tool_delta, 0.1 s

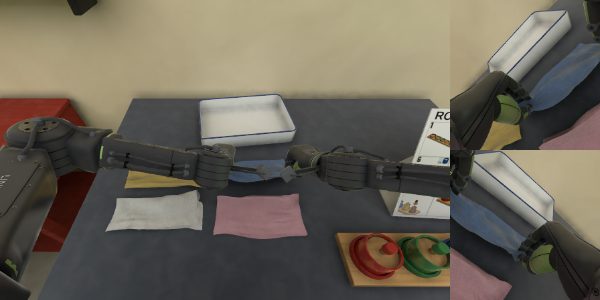R 193 506 337, -3 100 9, -13 -9 99, 0, tips 16 42 123, 21 55 125, 4 52 125, -13 48 121, -28 50 110. L 5 508 344, 1 100 10, -12 10 -99, 0, tips 16 -42 123, 21 -56 125, 4 -56 125, -13 -52 122, -27 -53 109. Base. Head 0 50. Camera 571, 0 77 64, 100 0 0

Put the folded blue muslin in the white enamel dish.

R500501498500500500500t502516493i499489496m500496498r500501500l500501500 L500500497t501486494i499511496m500504498r500499500l500500500 B500500500
